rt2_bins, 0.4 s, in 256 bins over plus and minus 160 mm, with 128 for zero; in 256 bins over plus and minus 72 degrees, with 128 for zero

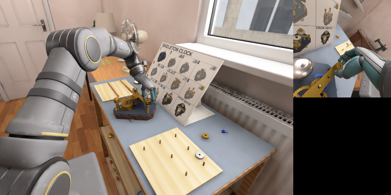R 431 293 93, 0 0 -100, 23 -97 0, 25, tips 12 19 104, 20 57 105, 5 56 105. Base. Camera 158 -196 428, 41 76 -50, 88 -47 1

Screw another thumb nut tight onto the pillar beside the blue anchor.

0 128 128 128 128 128 205 166 129 128 128 128 129 128 128 129 128 128 128 128
